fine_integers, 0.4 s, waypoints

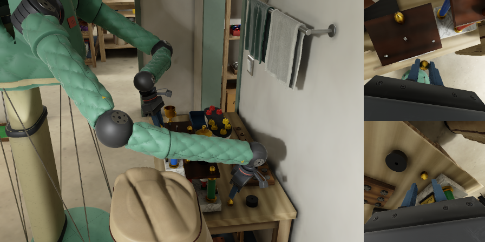R 801 -487 70, -24 19 -95, -62 -78 0, 38. L 515 -210 217, 29 -13 -95, -41 -91 0, 23. Base. Camera 549 -1619 980, 4 88 -46, 100 -4 0
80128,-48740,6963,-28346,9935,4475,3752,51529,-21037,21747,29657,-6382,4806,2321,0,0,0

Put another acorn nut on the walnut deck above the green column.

80127,-48727,6947,-28371,9961,4427,3752,54947,-12393,21963,29731,-6184,4664,28,0,-9,-9
